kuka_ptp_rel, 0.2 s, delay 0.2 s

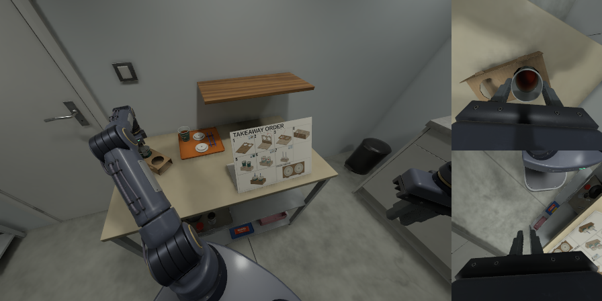R joints -10 -1 6 92 -19 95 16, 356 -233 318, 0 0 -100, 0 100 0, 14. L joints 62 41 8 45 -16 78 -80, 333 727 82, 0 0 -100, 41 91 -1, 62. Torso joints 427. Base. Camera 43 42 664, 62 35 -70, 49 -87 0

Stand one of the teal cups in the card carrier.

L: GRIP(85.4)
